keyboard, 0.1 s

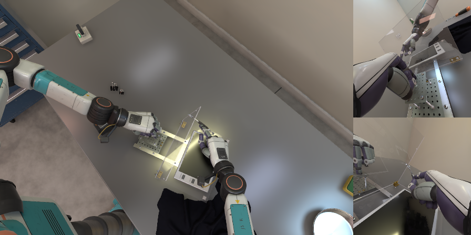R 29 834 219, -44 81 39, 15 -36 92, 0, tips 33 78 94, 28 113 115, 5 29 74, -8 26 68, -19 29 65. L -145 816 247, 33 94 -12, -94 34 9, 0, tips 22 -44 80, 18 -49 119, 6 -36 87, -9 -31 78, -20 -32 71. Camera 886, -7 93 36, 100 8 0

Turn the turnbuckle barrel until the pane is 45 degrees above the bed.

R> d7 r4 w3
